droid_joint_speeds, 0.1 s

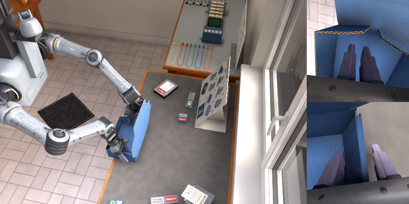R joints 82 25 -112 86 -54 -36 -32, 597 -153 787, 50 -11 -86, -4 -99 10, 50. L joints 88 -7 -128 38 -74 37 44, 573 72 826, -21 1 -98, 98 -4 -21, 13. Torso joints 382. Base. Camera 910 -1065 2310, -11 66 -74, 99 17 0

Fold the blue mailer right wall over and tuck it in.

[0.00, -0.01, 0.00, -0.01, 0.01, 0.00, -0.01, 0.47, 0.03, 0.10, 0.12, 0.14, 0.02, -0.13, 0.04, 0.86, 0.001, 0.000, 0.000, 0.00]
